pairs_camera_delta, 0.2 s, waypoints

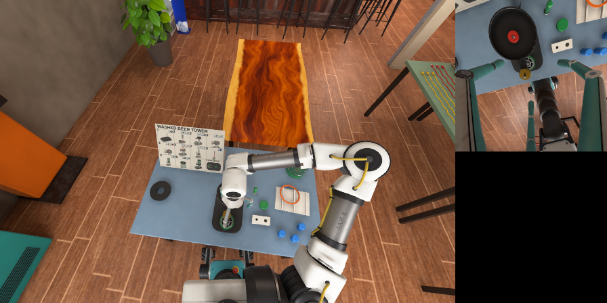R 21 256 837, 0 53 85, 60 68 -42, 131, tips 0 -73 200, 62 35 200, -62 36 200. Base. Camera 1115, 0 -53 -85

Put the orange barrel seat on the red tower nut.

position x=+46 y=-14 z=+10 rotation rx=-0.1 ry=+0.9 rz=+1.1 grip=+9 thumb thumb_x=+0 thumb_y=-3 thumb_z=+0 index index_x=+4 index_y=+2 index_z=+0 middle middle_x=-4 middle_y=+2 middle_z=+0 | base forward=+0 left=+0 turn_left=+0.0
